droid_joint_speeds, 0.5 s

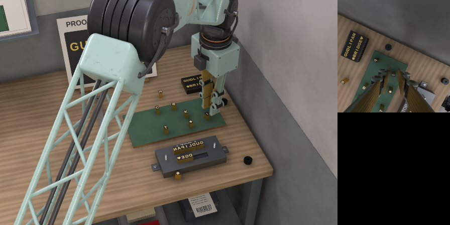R joints -10 49 74 0 57 30, 951 169 67, 0 0 -100, -33 -94 0, 26. Torso joints 17. Base. Camera 30 -366 1077, 57 43 -70, 59 -81 -1

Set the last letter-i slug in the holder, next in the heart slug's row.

[0.00, 0.02, 0.02, 0.00, -0.04, 0.00, 0.85, 0.000, 0.000, 0.000, 0.000]
